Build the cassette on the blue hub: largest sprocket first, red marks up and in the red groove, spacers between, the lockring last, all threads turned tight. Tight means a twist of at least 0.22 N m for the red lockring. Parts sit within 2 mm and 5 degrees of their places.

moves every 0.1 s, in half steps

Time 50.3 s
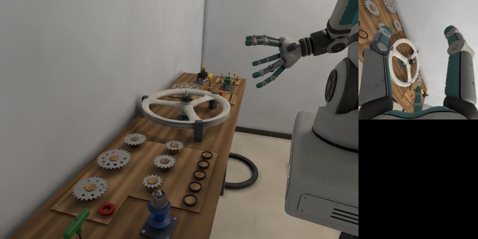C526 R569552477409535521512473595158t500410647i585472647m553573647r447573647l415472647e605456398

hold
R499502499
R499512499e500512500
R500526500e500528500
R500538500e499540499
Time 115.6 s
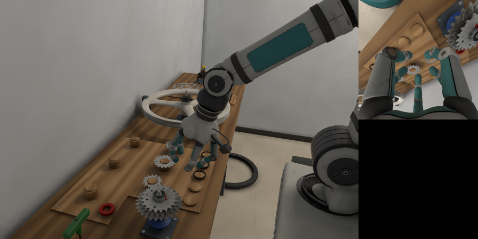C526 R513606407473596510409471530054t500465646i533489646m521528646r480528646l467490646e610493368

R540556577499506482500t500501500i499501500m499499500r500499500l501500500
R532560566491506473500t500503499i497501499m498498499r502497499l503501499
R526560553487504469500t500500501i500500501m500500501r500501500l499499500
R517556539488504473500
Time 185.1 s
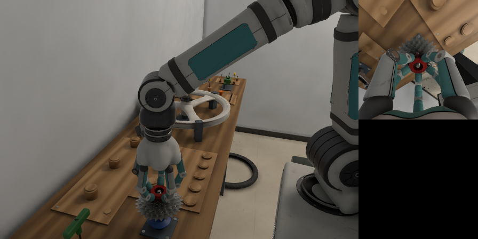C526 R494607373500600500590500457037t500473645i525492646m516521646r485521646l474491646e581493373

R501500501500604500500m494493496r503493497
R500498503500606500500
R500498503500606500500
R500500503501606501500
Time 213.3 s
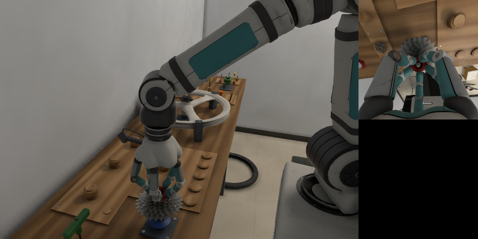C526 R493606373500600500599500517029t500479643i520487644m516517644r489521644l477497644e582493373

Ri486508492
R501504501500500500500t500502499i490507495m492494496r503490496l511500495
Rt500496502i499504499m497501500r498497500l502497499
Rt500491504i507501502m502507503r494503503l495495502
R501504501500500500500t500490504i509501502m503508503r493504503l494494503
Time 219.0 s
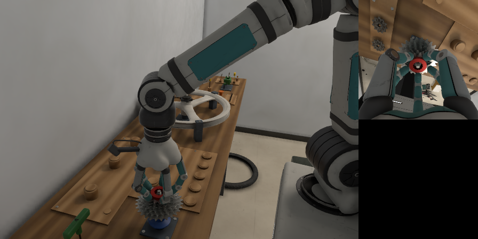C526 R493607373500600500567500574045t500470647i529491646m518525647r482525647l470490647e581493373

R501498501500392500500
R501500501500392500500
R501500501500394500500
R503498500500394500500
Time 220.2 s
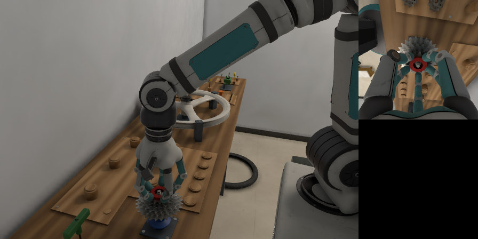C526 R493607373499600500454500589042t500471648i526491647m516522647r483525648l474491647e582493373

R501504501499520499500t500505498i496501498m497496498r504494497l504501498
R501504501499534499500t500507496i493502496m496494496r505492495l506502496
R501502501500556500500t500508496m495494496r506490495
R503502500500576500500i493504497m494494496r505488495l508502497
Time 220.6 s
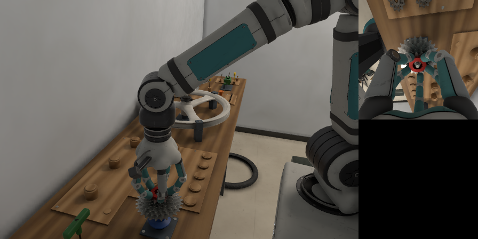C526 R493607373500600500483500599039t500473646i524490645m515519645r486528647l473494645e581493373

R503500500500586500500t500508497i493506497r503485495l510500496
R503502500500586500500t500508497i492507496m494494496r505485494l512498496
R503502500500586500500i493507497m494495497r505488495l510497497
R501506501500588500500t500503499i498503499m497498499r501498499l504497499
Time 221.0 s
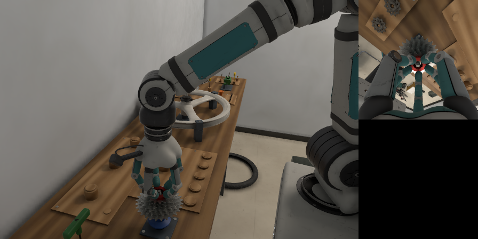C526 R493606373500600500543500590028t500479644i521493644m515517644r487519644l478493644e582493373

R501508501500594500500i497501499m496498499r501496499l504500499
R501508501500596500500t500501500i496502498m495497498r502495498l505501498
R501508501500586500500t500502500i495502498m494496498r503494498l506501498
R501508501500574500500t500503499i494503497m494495497r503493497l508501497
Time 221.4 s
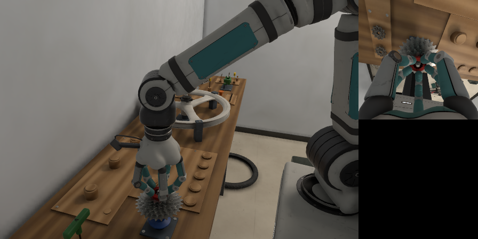C526 R493606373500600500588500547028t500479644i521492644m515517645r488519645l477494644e582493373

R501508501500558500500i493503497m493494496r504492496l509501496
R501508501500546500500t500504498i492504496m492493495r505491495l510501495
R500508500500534500500t500505498i491506495m490493495r505490495l512500495
R500508500500522500500t500506497i490507494m490492494r504488494l514499494
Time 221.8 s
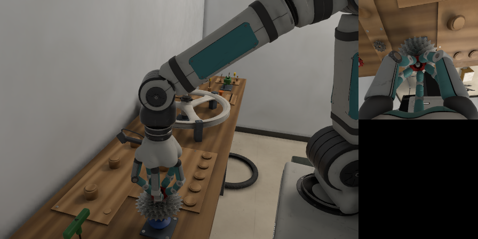C526 R493606373500600500598500520028t500479644i520488644m516515644r490521644l475499644e582493373

R500508500500512500500i489509494m489492494r504487494l515498494
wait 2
Ri489507494m490492494r505488494l515498494
R501506501t500498499i497504497m495499497r500495497l507496497
Rt500484502i513499501m505512501r490508501l491491501
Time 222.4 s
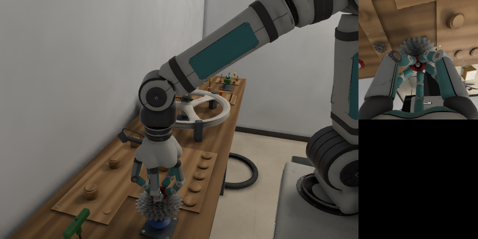C526 R494606373500600500598500517029t500478643i520487644m516516644r491521644l475499644e582493373

Rt500475503i524496502m512522502r483518502l480487502
Rt500475503i525497503m514524503r482520503l477489503
Rt500486501i516498502m509515502r488512502l484493502
Rl493497501
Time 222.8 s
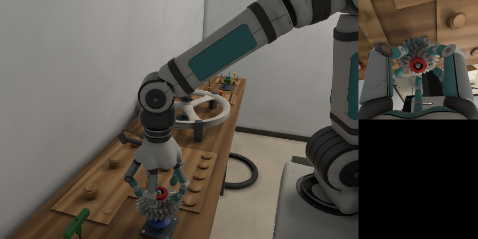C526 R493607373500600500599500517079t500452646i544486647m528538646r473539647l455486647e581493373

R501496501r498501500
R501486501l500499500
R503472500
R506454500
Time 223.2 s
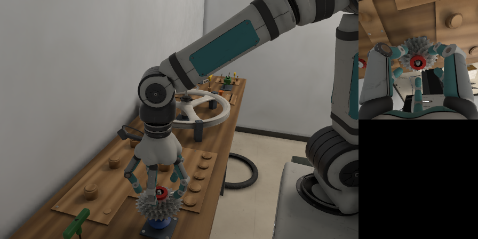C526 R494603373500600500599500516081t500452646i545485647m529539647r472539647l454485647e583493373

R508438500
R513420502500492506500
R518410502500482511500
R523410501501468516500
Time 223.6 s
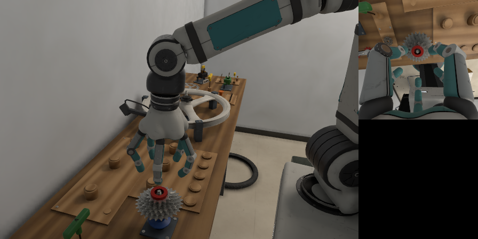C526 R496586373494600500597506525081t500452646i545485647m529539647r472539647l454485647e594492373

R523418501502458514500
R523432501505454511500
R518444502505456509500
R516458502506464506500
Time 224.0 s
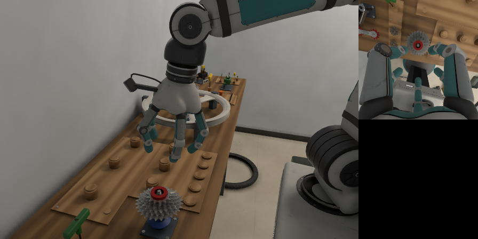C526 R500573373486599500583512555081t500452646i545485647m529539647r472539647l454485647e608492373

R511470503503476503500
R507484502500488500500
R503494503500496500500
hold
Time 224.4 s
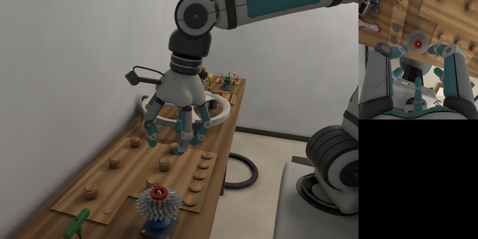C526 R501570373485599500578512562081t500452646i545485647m529539647r472539647l454485647e611493373

R501500501
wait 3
R500500503
hold
hold
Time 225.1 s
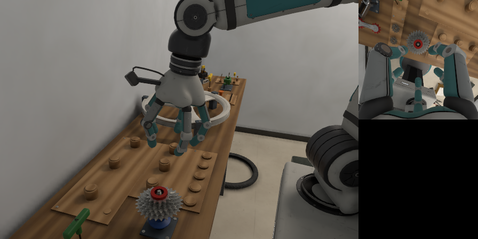C526 R501570373485599500578512562081t500452646i545485647m529539647r472539647l454485647e611493373

hold
hold
hold
hold
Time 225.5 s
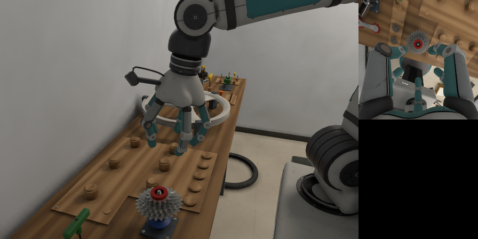C526 R501570373485599500578512562081t500452646i545485647m529539647r472539647l454485647e611493373

hold
hold
hold
hold
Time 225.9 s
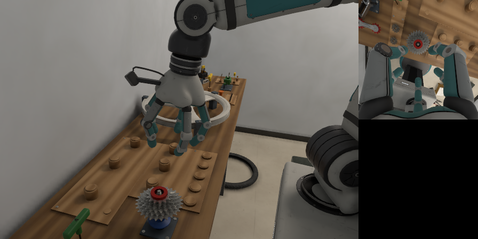C526 R501570373485599500578512562081t500452646i545485647m529539647r472539647l454485647e611493373

done
